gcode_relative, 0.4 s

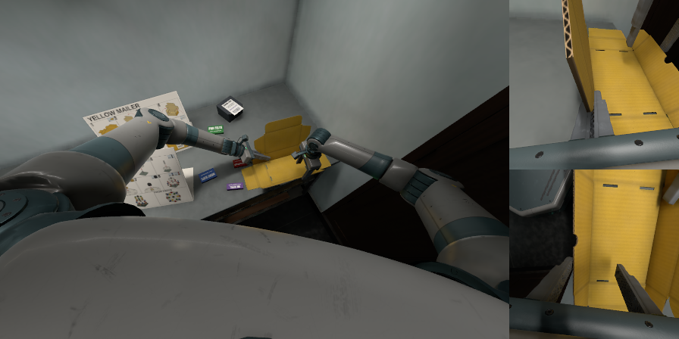R 553 -149 69, 2 2 -100, 92 38 2, 78. L 614 32 31, 24 -78 -57, -86 -44 25, 2. Base. Camera 118 12 874, 44 8 -90, 18 -98 0

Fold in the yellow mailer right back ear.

T1 G91 G1 X76.0 Y-32.4 Z7.6 A9.5 B5.8 C-10.4 S78.2
T2 G91 G1 X0.1 Y-0.3 Z-0.1 A0.0 B0.0 C0.0 S0.3
